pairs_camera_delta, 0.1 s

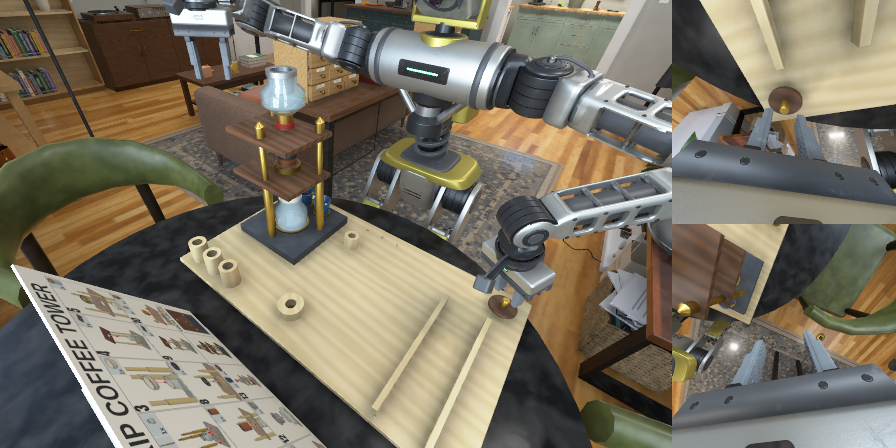R -274 -338 691, -4 76 65, -100 -1 -4, 52. L 336 133 600, 28 65 70, -37 -60 71, 32. Base. Camera 1296, 4 -77 -64

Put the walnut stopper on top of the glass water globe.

R: position x=+0 y=+0 z=+0 rotation rx=+0.0 ry=+0.0 rz=-0.1 | L: position x=+0 y=+3 z=+3 | base forward=+0 left=+0 turn_left=+0.0
